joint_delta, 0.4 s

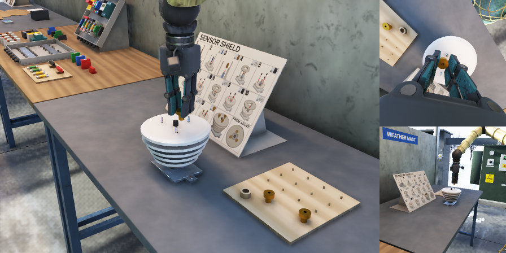R joints 138 54 19 122 -81 -53 -135, 596 -373 199, 1 0 -100, -5 100 0, 21. Torso joints 776. Camera -137 -812 555, 78 44 -43, 49 -87 0

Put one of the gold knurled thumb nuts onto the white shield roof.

R480496508508487512478491
